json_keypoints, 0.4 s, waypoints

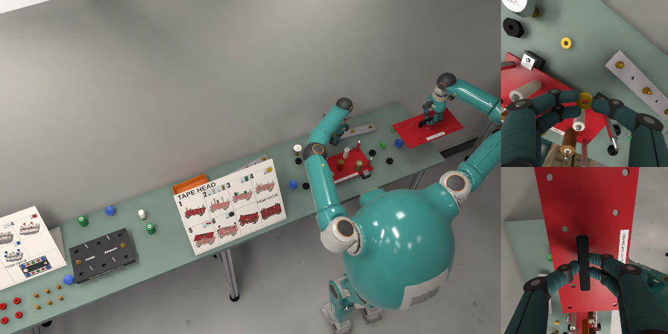R 416 -432 1063, 0 0 -100, -100 0 0, 9, tips 0 -14 145, 12 12 146, -12 12 145. L 540 -57 960, 0 1 -100, 50 -87 -1, 13, tips 0 17 129, 12 -15 131, -12 -12 130. Base. Camera -489 721 2639, 52 -18 -83, -38 -93 -4
{"right": {"points": [415.2, -432.3, 1183.1, 430.2, -432.2, 1063.2, 401.3, -432.3, 1063.0], "thumb": [0.0, -14.1, 145.1], "index": [11.5, 11.8, 145.9], "middle": [-11.5, 12.0, 145.5]}, "left": {"points": [540.4, -58.8, 1080.2, 548.3, -71.9, 960.1, 531.9, -43.1, 960.4], "thumb": [0.0, 17.1, 128.9], "index": [11.5, -14.7, 130.8], "middle": [-11.5, -11.5, 130.2]}, "base": [0.0, 0.0, 0.000]}

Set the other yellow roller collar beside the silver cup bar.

{"right": {"points": [415.3, -431.8, 1184.8, 425.7, -431.7, 1064.9, 405.7, -431.8, 1064.8], "thumb": [0.0, 23.1, 121.0], "index": [11.5, -23.6, 122.4], "middle": [-11.5, -21.9, 122.6]}, "left": {"points": [552.6, -53.8, 1001.7, 554.2, -62.4, 881.6, 553.3, -42.5, 881.9], "thumb": [0.0, 12.1, 126.9], "index": [11.5, -8.8, 127.9], "middle": [-11.5, -7.6, 128.2]}, "base": [-0.1, -0.1, 0.000]}
